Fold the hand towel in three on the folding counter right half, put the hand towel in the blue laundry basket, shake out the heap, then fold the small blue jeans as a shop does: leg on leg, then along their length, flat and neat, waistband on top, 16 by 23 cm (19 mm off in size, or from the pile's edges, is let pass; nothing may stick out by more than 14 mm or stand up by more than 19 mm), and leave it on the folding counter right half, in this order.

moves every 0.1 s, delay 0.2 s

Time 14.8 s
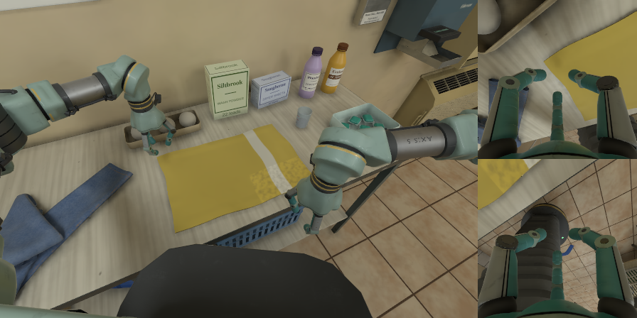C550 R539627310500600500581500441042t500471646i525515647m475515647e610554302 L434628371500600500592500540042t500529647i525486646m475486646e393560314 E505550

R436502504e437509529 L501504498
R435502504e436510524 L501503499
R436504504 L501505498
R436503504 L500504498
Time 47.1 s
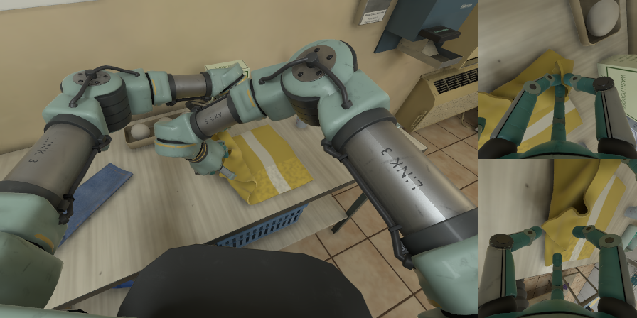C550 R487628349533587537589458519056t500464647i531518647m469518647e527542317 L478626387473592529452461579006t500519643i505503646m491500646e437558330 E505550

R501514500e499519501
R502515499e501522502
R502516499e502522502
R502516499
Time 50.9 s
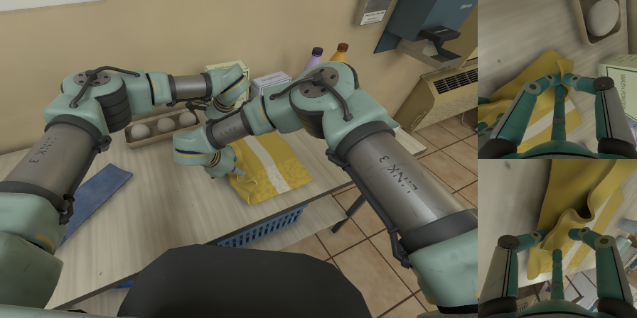C550 R495637354535584540582451530037t500474647i524514647m478513647e533550319 L478626387473592529452461579006t500519643i505503646m491500646e437558330 E505550

R500500498498499505500t500505500i496498500m505497500
R500501498498499505500t500505500i496498500m505497500
R500501498498500505500t500505500i496498500m505497500
R500501498498500505500t500505500i496498500m505497500
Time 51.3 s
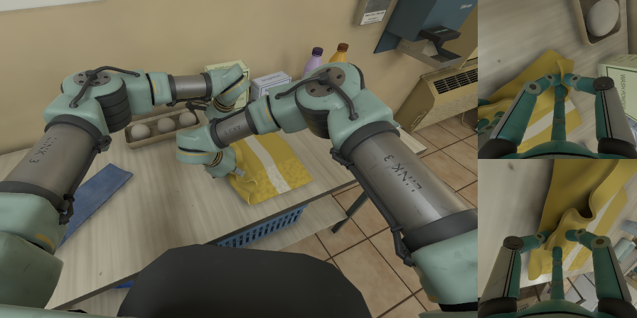C550 R494637354532586539584455531025t500480647i520511647m484509647e535550319 L478626387473592529452461579006t500519643i505503646m491500646e437558330 E505550

R500500498499500505500t500505500i496498500m505497500
R499500498499499505500t500505500i496498500m505497500
R499500498499499505500t500505500i496498500m506497499
R500500498498499505500t500505500i495497500m506497499
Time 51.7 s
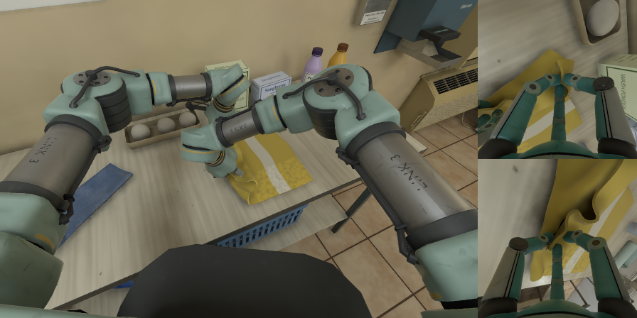C550 R494638354527589538586460532014t500486647i516509647m489506647e538551320 L478626387473592529452461579006t500519643i505503646m491500646e437558330 E505550

R500500498498499505500t500505500i495497500m506497499
Rt500506500i495497500m506496499
Rt500507499i495497500m506496499
Rt500503498i494497499m502497498
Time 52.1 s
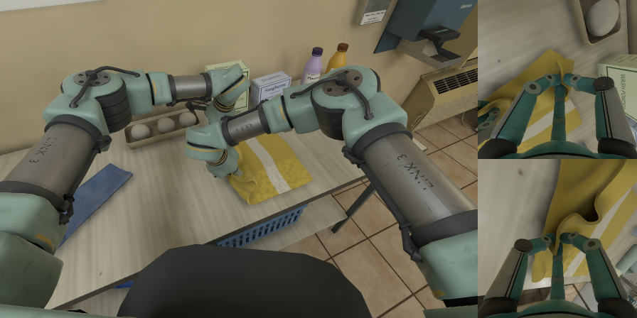C550 R493638354521591536588466534006t500489648i511506647m492505648e541552321 L478626387473592529452461579006t500519643i505503646m491500646e437558330 E505550

Rt500503498i493496499
Ri493496499
R501499499i495497498
Rt500515492i484490488m517489489
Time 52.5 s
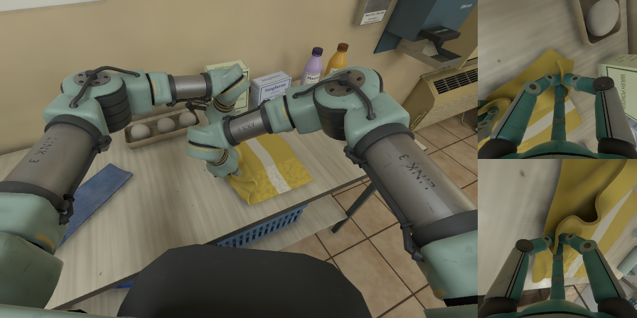C550 R493638353520591536588467534004t500489648i508505648m493506648e542552321 L478626387473592529452461579006t500519643i505503646m491500646e437558330 E505550

Rt500526484i471483475m530482476
Rt500533476i463478462m538477463
Ri464478464
hold
Rm536478464
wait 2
R501493495500503504500 L500498497
R502487492500506508500 L500498496500499500500
R503482489501509511500 L500497495
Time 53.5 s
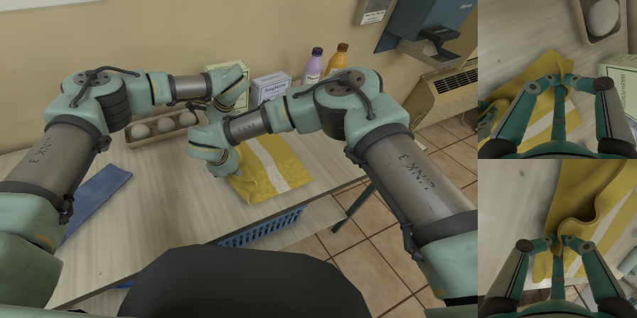C550 R493639354520591536588467534000t500491647i505506647m495505647e542552321 L478626387473592529452461579006t500519643i505503646m491500646e437558330 E505550

R504480489501509512500 L500497495501498500500
R504479488501510512500 L500497495
R504479489501510512500 L499497495
R503479488501510512500 L499497494500499499500
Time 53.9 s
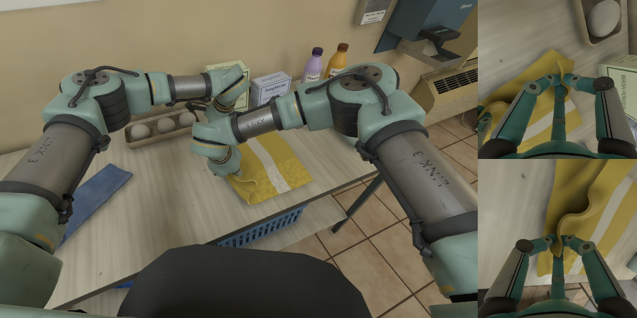C550 R493635351514593535593475527000t500491647i505506647m495505647e548550321 L478626386473592529452461579006t500519643i505503646m491500646e437557330 E505550

R503480488500510512500 L499497494500499499500
R502483485499512512500 L499497494
R502486481498514513500 L499497493
R502488478497516513500 L500497493
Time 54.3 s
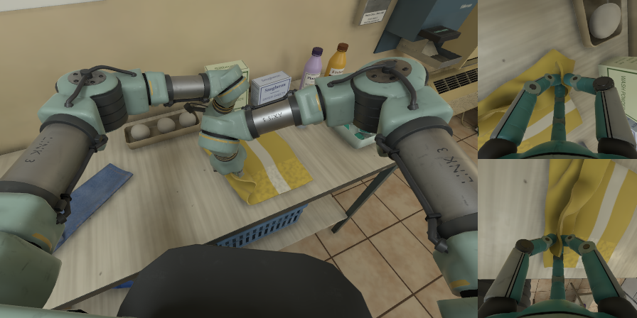C550 R494628348506594535598488517000t500491647i505506647m495505647e556549321 L478625385473592529450461578006t500519643i505503646m491500646e435557330 E505550

R502489477496517513500 L500497493
R502489477496517513500 L500497493
R501490477496517513500 L499497493
R501490477496518513500e519517497 L499497493
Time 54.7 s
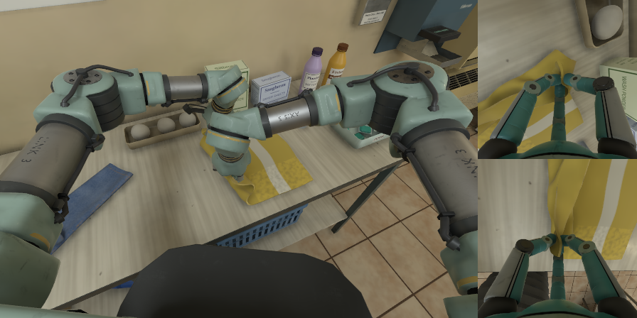C550 R494624342498595532600502500000t500491647i505506647m495505647e563550321 L477625383474592529450461578006t500519643i505503646m491500646e434557330 E505550

R501490478496517512500 L499497493
R501492483497512509500m535477464
hold
hold
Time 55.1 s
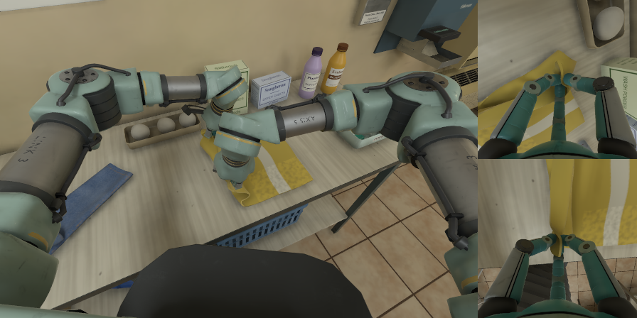C550 R494621335490595529597516481000t500491647i506505647m495505647e569554320 L477624381474592529450461578006t500519643i505503646m491500646e432556330 E505550

hold
hold
hold
L500498499
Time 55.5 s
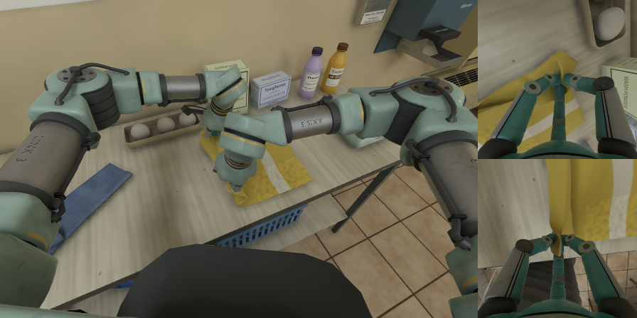C550 R494620333487595529595520475000t500491647i506505647m495505647e571555320 L477624381474592529450462578006t500519643i505503646m491500646e432556330 E505550

hold
R502500498 L501499499
R506502500499500502500 L504501501501499501500
R511505502498500504500 L508502502e515500502
R516507504497500506500 L511504503502499502500e519498502
R518507505496500506500 L513504503502500502500
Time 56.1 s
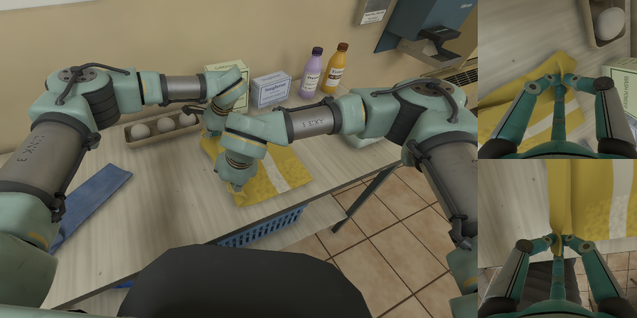C550 R495620333486595528595521475000t500491647i506505647m495505647e572555320 L478624381473592529450461578006t500519643i505503646m491500646e433556330 E505550

R519507505496500507500 L514505503503500502500
R518508504497500507500 L513505503503500502500
R518508504497500507500 L512505503
R518508504497500507500 L512504503502500502500
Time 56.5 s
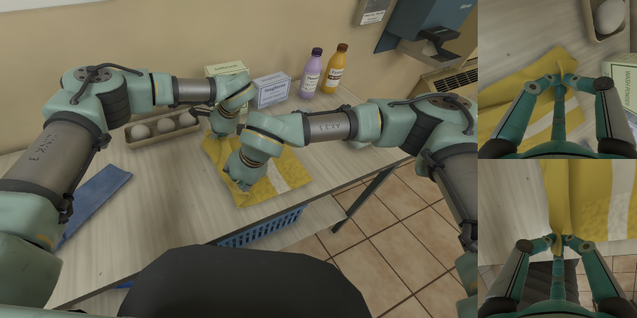C550 R500624335480595525593527474000t500491647i506505647m495505647e580560317 L481627382471591530451459577006t500519643i505503646m491500646e437556331 E505550

R518507505497500507500 L512504503502500502500
R518508505496500507500 L512505503502500502500
R516510505496500507500 L511507503502499502500
R514513504496500507500 L510509503e522506500
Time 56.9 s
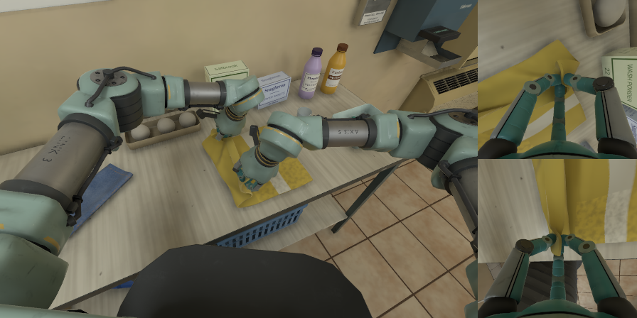C550 R505626336473594522590533473000t500491647i506505647m495505647e589565313 L485628383469590532452456576006t500519643i505503646m491500646e443557331 E505550

R512514503496500507500 L509511502501500502500e521504499
R512516502496500507500 L509511502501500502500
R512515502496500507500 L509511502
R511515502496500507500 L509511502501500501500
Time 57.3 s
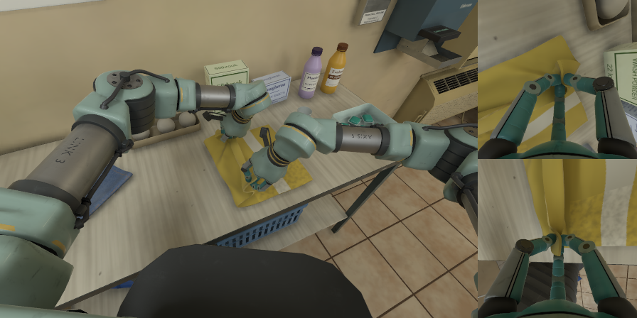C550 R509630338465592517588538471000t500491647i506505647m495505647e596570309 L488631384467589533453454575006t500519643i505503646m491500646e448558331 E505550

R511516502496501507500 L508512502501499501500
R511516502496501508500 L508512502502500501500
R511516503495501508500 L508512502502500501500
R511515502496500507500t500532477 L508511502501500501500
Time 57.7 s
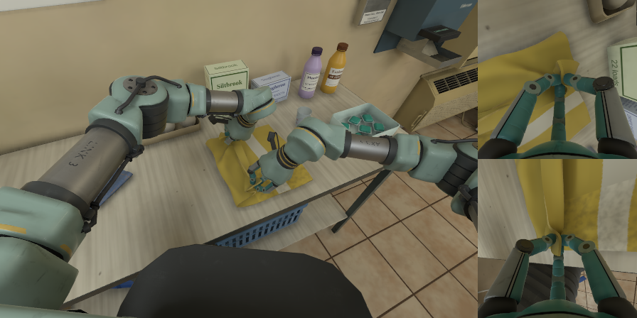C550 R513635339458590513584544469000t500491647i506505647m495505647e601575304 L491635385466588534453453575006t500519643i505503646m491500646e454560330 E505550

R508511501497500505500 L505508501
hold
hold
L499499499
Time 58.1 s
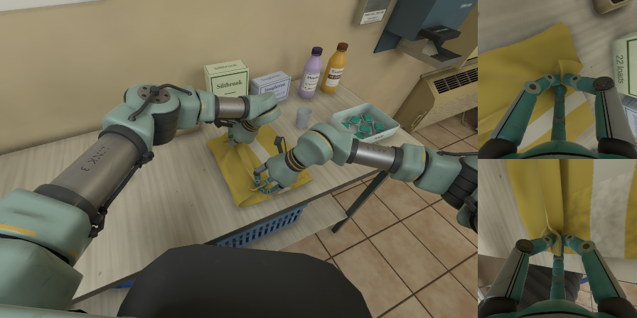C550 R516640340452587510581548467000t500491647i506505647m495505647e605580300 L494639386465587534454452575006t500519643i505503646m491500646e458564329 E505550

hold
hold
R494495496500500498500 L495495498500500500500
R489491495501500496500 L490492496499501499500
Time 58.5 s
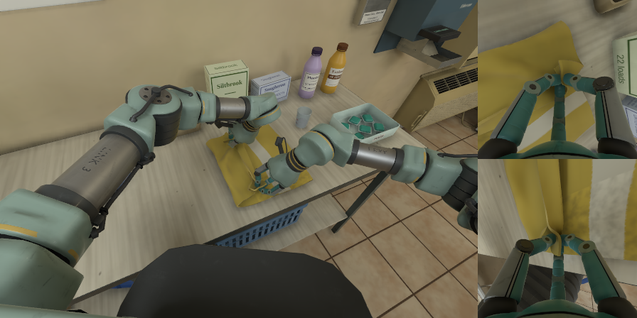C550 R516640340451587510580549466000t500491647i506505647m495505647e605581299 L494639386465587534454452575006t500519643i505503646m491500646e459564329 E505550

R484486493501500494500 L486489494498502499500
R483485492501501493500 L483488493498502498500
R482484492501501493500 L483488493497502498500
R483485492502501493500 L483488493497502498500
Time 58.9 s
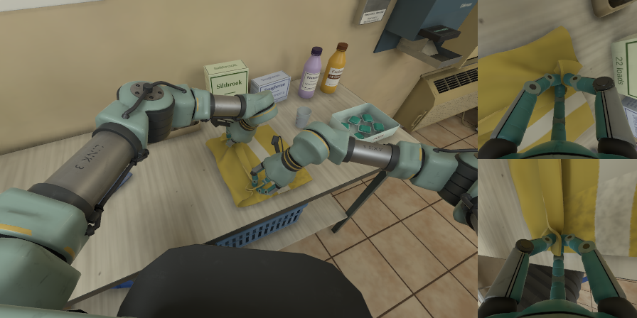C550 R513638339455589511582546467000t500491647i506505647m495505647e603579301 L492637385466588534455453576006t500519643i505503646m491500646e455563330 E505550

R484485493502500493500 L484487494497502498500
R484485493502500493500 L485487494497502498500
R484485493501501493500 L485488493497502498500
R483485492501501494500 L485488493497503498500
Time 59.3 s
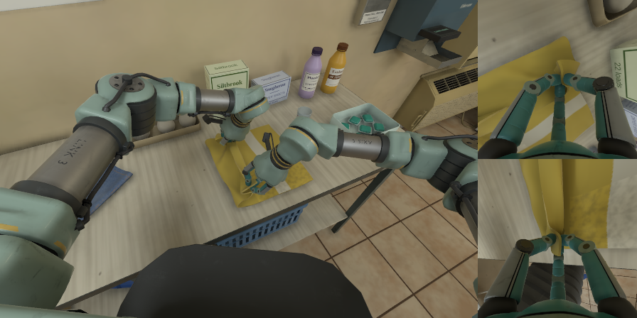C550 R508633337462591513585540467000t500491647i506505647m495505647e598575306 L487634384469590532455457578006t500519643i505503646m491500646e448559331 E505550

R483485492501501494500 L484488493497503498500
R483485493502501494500 L484488494497503497500
R482488492501501494500 L483490493497502497500
R481490491501502494500 L482492492498502496500
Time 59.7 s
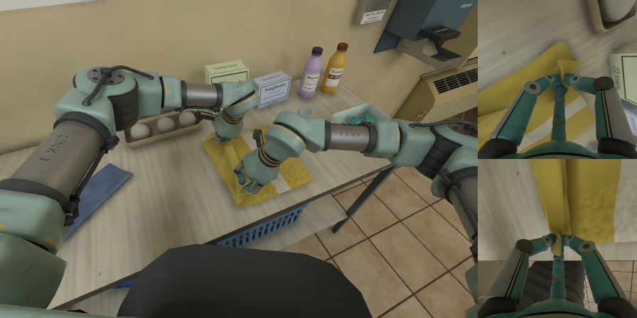C550 R503629335468594514587535466000t500491647i506505647m495505647e591570311 L483631382472591530457460581006t500519643i505503646m491500646e441556331 E505550

R481493490501503494500 L481494492498502496500
R480494490501503494500 L481494492498503496500
R480495490501503494500 L481494492498503496500
R480495490500503494500 L481494491498503496500
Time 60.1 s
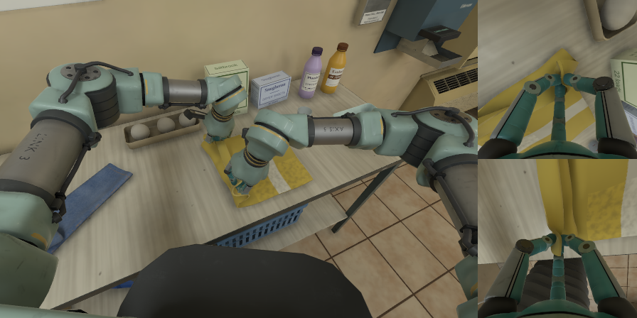C550 R498626333475595516589529465000t500491647i506505647m495505647e583566315 L477629380476593528457464583006t500519643i505503646m491500646e433555330 E505550

R481494490501503494500 L481495491498503495500
R481494490500503494500 L480495491498503495500
R481494490501504494500 L480495492498503495500
R480495490501504494500 L481494492498503496500
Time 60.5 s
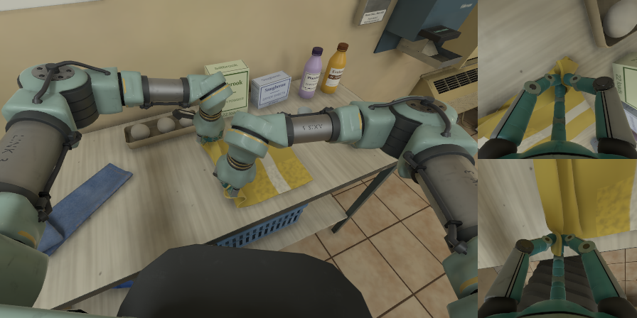C550 R492625330482597517589524462000t500491647i506505647m495505647e573563318 L472627377482595527459468585006t500519643i505503646m491500646e424554328 E505550

R480495490501503494500 L482494492497503496500
R482495490501503495500 L483495492497503496500
R488496493500502496500 L487496494
R494497495
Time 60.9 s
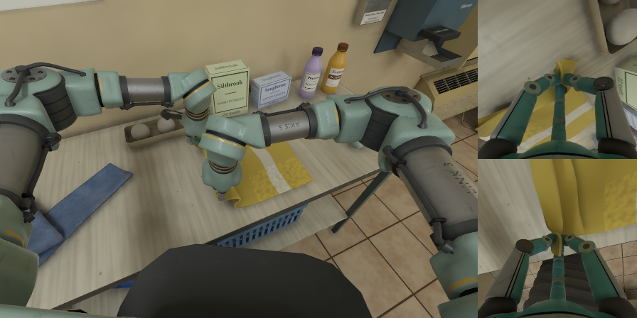C550 R486624328489598519589518459000t500491647i506505647m495505647e563559321 L466626375487596525460472588006t500519643i505503646m491501646e415553326 E505550

hold
hold
hold
hold
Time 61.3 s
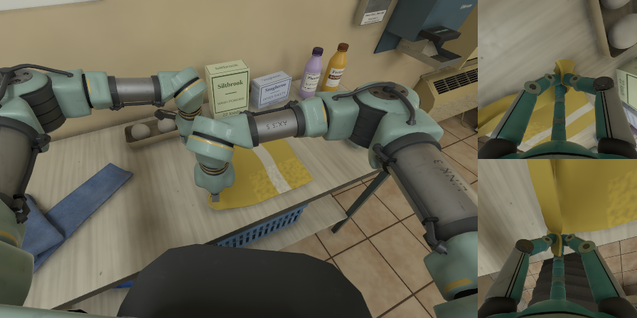C550 R484623327492598519589515457000t500491647i506505647m495505647e558558321 L463626374490597523461474589006t500519643i505503646m491500646e411553324 E505550

hold
hold
hold
hold
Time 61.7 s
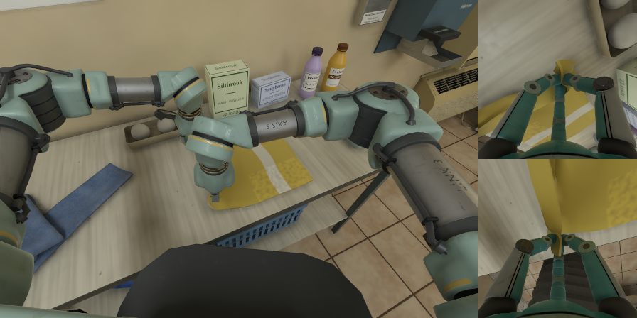C550 R483623327492598519589516457000t500491647i506505647m495505647e557558321 L463626374490597523461474589006t500519643i505503646m491500646e411553324 E505550

R507500501500501502500 L506499501501500501500
R513501504499502504500 L510501503501500503500
R518501506499502506500 L514502504502499504500
R520501507498502507500 L516502505502499505500
R521502507498502507500 L516502505502499505500
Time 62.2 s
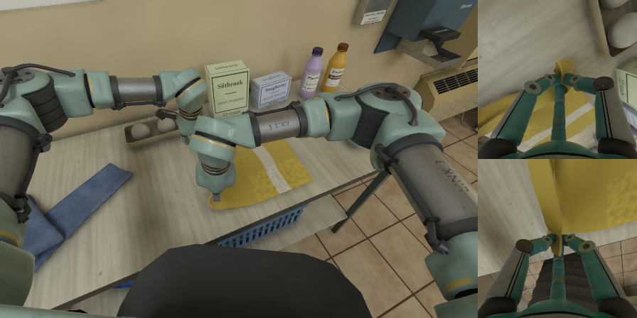C550 R485624327491598519589517457000t500491647i506505647m495505647e560558321 L464626374489596524461474588006t500519643i505503646m491500646e412553325 E505550

R520502507498503507500 L516502505502500504500
R520502507498503507500 L515502505502500504500
R520502507498503507500 L515503505501500504500
R520502507498502506500 L515503505501499505500
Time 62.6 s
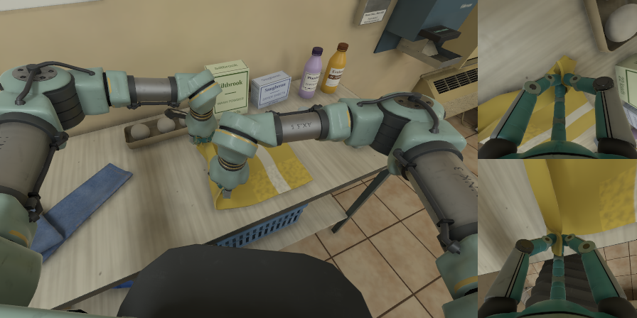C550 R490625330484597517586522454000t500491647i506505647m496505647e569562319 L468627376483595525462470588006t500519643i505503646m491500646e419553327 E505550

R520503507498502506500 L515503505502499505500
R519504506498502507500 L514504504502500505500
R518507506497503508500 L513505504502500504500
R518509505497503508500 L512507504502500504500
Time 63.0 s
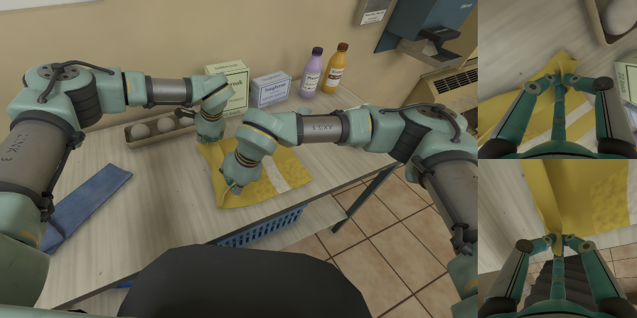C550 R496625332477596515583527451000t500491647i506505647m496505647e579566317 L473629378479594526463467587006t500519643i505503646m491500646e427554329 E505550

R517509506497503508500 L512507504502500504500
R517510506497503508500 L512507504502500504500
R517510506497503508500 L512507504502499504500
R517510505497503508500 L512508504502499504500
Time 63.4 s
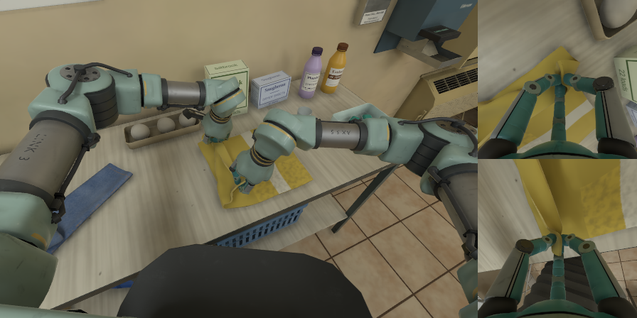C550 R501628335469594513579533448000t500491647i506505647m496505647e588571312 L477631380474593528465464586006t500519643i505503646m491500646e433555330 E505550

R517510505497503508500 L511508503502499504500
R515512504496503508500 L510509503502500504500
R513514504494503509500 L509509503502500504500
R512515503493503509500 L509510503501500504500
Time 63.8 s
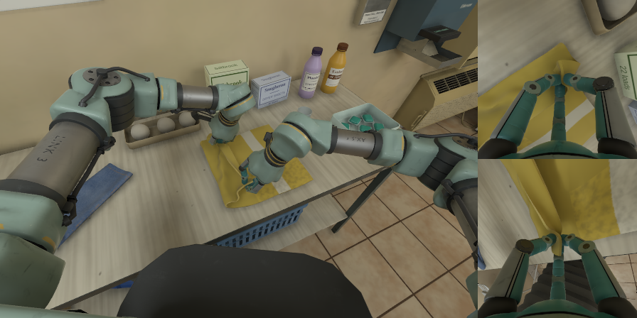C550 R506632337461592511574538444000t500491647i506505647m496505647e595576307 L481634382470591529466461585006t500519643i505503646m491500646e440557331 E505550

R511515504493503509500 L509510503501499504500
R511516503493504509500 L508511503500499504500
R511515503493504509500 L508510503501499504500
R508511501495503507500 L505507502
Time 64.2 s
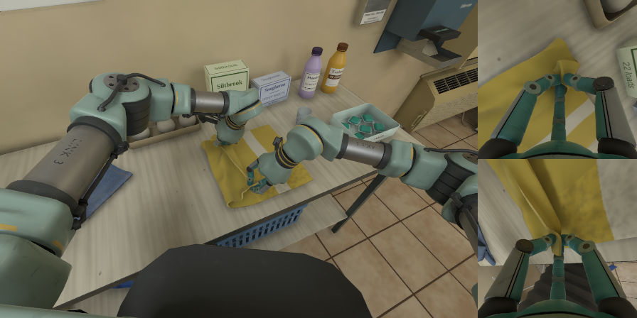C550 R510636338453588506568541439000t500491647i506505647m496505647e600582302 L484637383466589530467459585006t500519643i505503646m491500646e447560331 E505550

R504505500
hold
hold
L498499499
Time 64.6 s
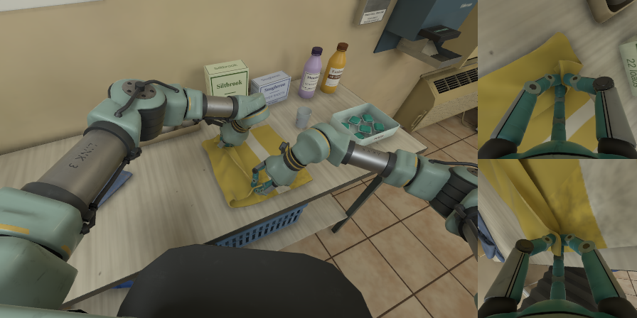C550 R513641339446584503563543435000t500491647i506505647m496505647e603586298 L486640384463588530468457585006t500519643i505503646m491500646e452562330 E505550

hold
R499499498 L498499499499502501500
R497498497 L495498498498504502500
R494498496 L492497497497507502500
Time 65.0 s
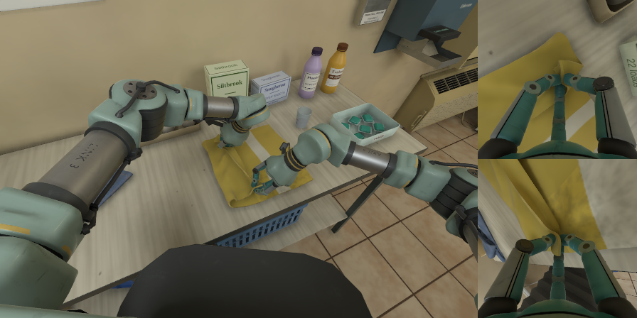C550 R513641339446584503562543435000t500491647i506505647m496505647e603587298 L486640384463588531468457584006t500519643i505503646m491500646e452562330 E505550

R492497495 L490497496497508503500
R492498495 L490497496496509503500
R492498495 L491496496496509503500
R494498496 L492496497497508503500
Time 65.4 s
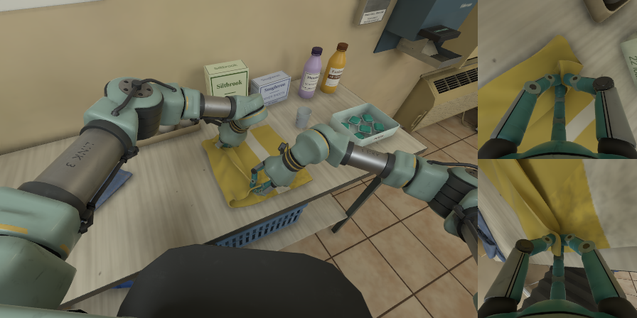C550 R512640339446584503562543434000t500491647i506505647m496505647e602587298 L484640383463588530475459588006t500519643i505503646m491500646e451561330 E505550

hold
hold
hold
hold
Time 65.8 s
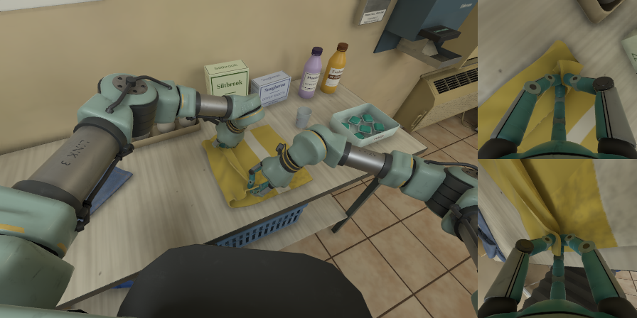C550 R510640338446584503563543435000t500491647i506505647m496505647e602587299 L482639383463588530483461591006t500519643i505503646m491501646e449560331 E505550

Lt500481490i467513470m533513472
L499498499t500492497i487502488m515503489
L499497499t500506502i512487499m492489499
L499496500t500512504i521482501m483485501
Lt500515504i523482500m480486501
L500497499i518488501
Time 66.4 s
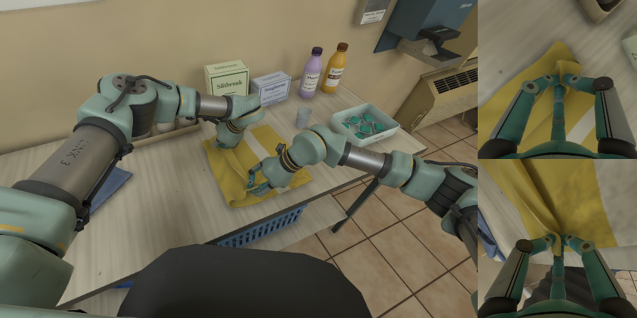C550 R510640338446584503563543435000t500491647i506505647m496505647e601587299 L482639383462587531484461591008t500518643i507500645m490497645e448560331 E505550

R499498499 L500497499t500503500i507496500m494496500
L501496499t500499500i501500501m498499501
Li498501501
L500496499
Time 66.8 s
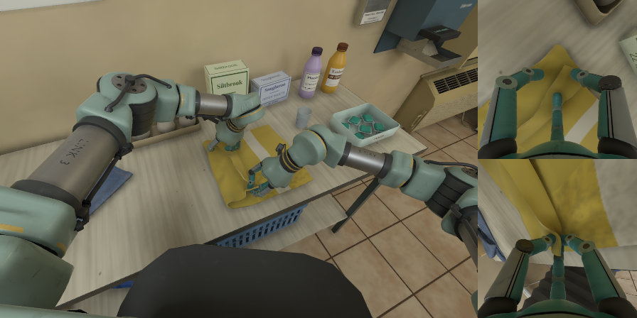C550 R510640338446584503563542435000t500491647i506505647m496505647e602587299 L482638383462587531484461591049t500532647i528483646m473484646e448559331 E505550

Li499501500
L499495500500500499500
L500490501499500498500m501500500
L501484502499501497500
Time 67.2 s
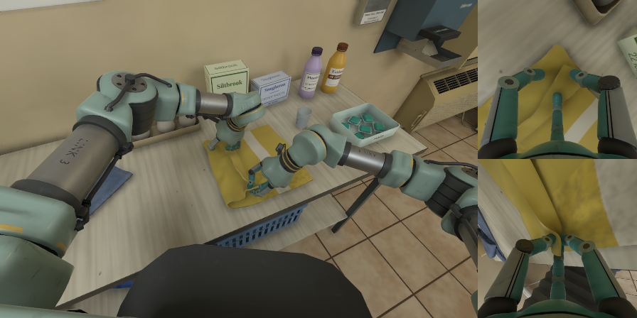C550 R510640338446584503563542435000t500491647i506505647m496505647e601587299 L482638383462587531484461591046t500531647i527484647m473484647e449559331 E505550

L501479502499501496500
L502477502499501495500
L501477503499500495500
L501476504499500495500
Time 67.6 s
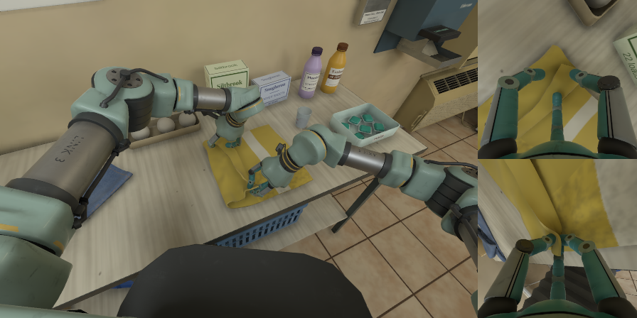C550 R510640338446584503563542435000t500491647i506505647m496505647e601587299 L483634384465589530484463591046t500531647i527485647m473484647e447556331 E505550

L501477503499500495500
L502478503499501495500
L501483502
hold
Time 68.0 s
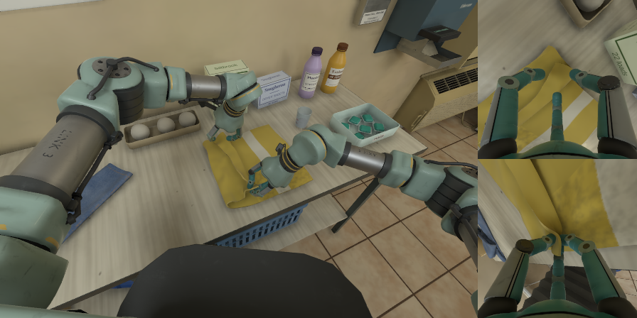C550 R510640338446584503563542435000t500491647i506505647m496505647e601587299 L484627385470591529482465592046t500531647i527485647m473484647e445552331 E505550

L500495499500500499500
hold
hold
L499499498
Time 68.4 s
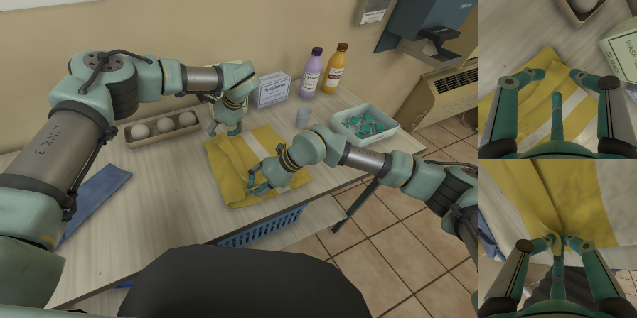C550 R510640338446584503563542435000t500491647i506505647m496505647e602587299 L484623386473592529481466592046t500531647i527485647m473484647e443550331 E505550

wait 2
R500498499 L500502494500504495500
R500496499 L502504489501508490500
R500495499 L502506485501511485500
R500494499 L502506484501513484500
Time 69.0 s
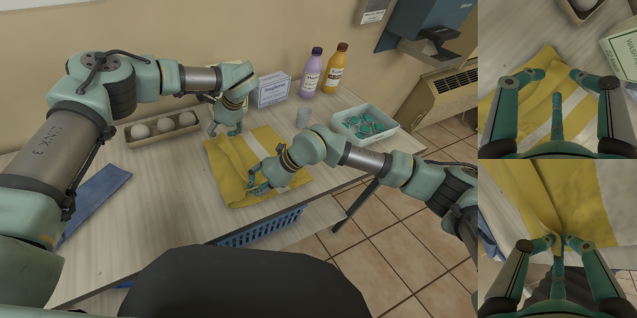C550 R510640338446584503563542435000t500491647i506505647m496505647e601587299 L484624385476592529482466592046t500531647i527485647m473484647e442550331 E505550

R500494500 L502506484501513483500
R501493500 L503506483501513483500
R501493500 L504506483501513483500
R502494500 L504506483501513483500
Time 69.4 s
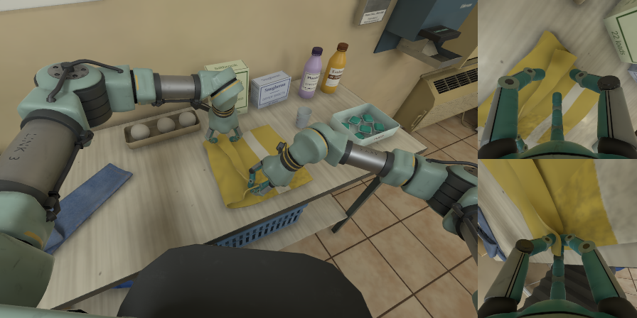C550 R510639338446584503563542435000t500491647i506505647m496505647e602586299 L486626381496595532489467594046t500531647i527485647m474484647e429554330 E505550

R501494499 L504507484501513483500
R501494499 L503507484501513483500
R501494499 L503507484502513483500
R501494500 L503507485502513484500
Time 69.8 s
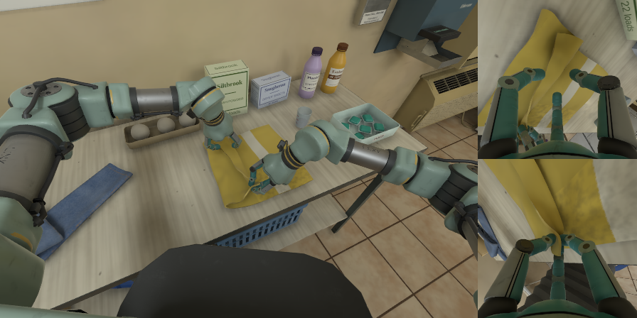C550 R511637338446584503563542435000t500491647i506505647m496505647e602585299 L488629376518593532497468595046t500531647i527485647m474484647e417561326 E505550

R502494500 L503509488501509488500
R502494500 L504511492
R502495499 L504512495
R502495499 L504513497
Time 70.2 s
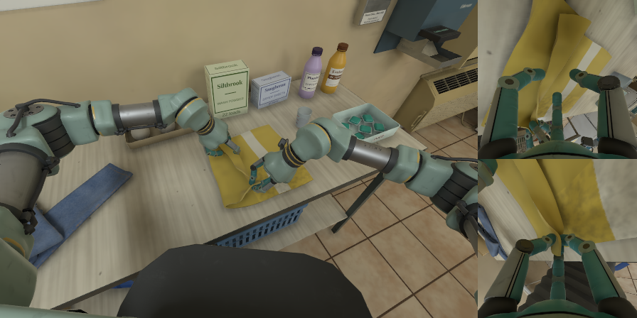C550 R511636339446584503563542435000t500491647i506505647m496505647e603584300 L490631372536588530503466594046t500531647i527485647m474484647e407568321 E505550

R502495499 L504513497
R502494500 L503513498
L505510499
L507505502
